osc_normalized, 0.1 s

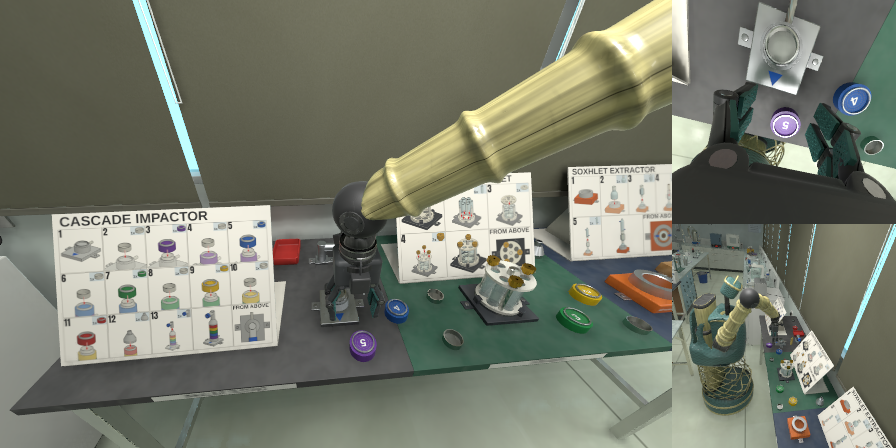R 462 21 86, 6 2 -100, 23 -97 0, 74. Base. Camera 140 12 471, 85 12 -51, 14 -99 0

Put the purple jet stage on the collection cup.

[-0.055, -0.030, -0.052, -0.007, 0.014, -0.006, -0.32, 0.000, 0.000, 0.000]
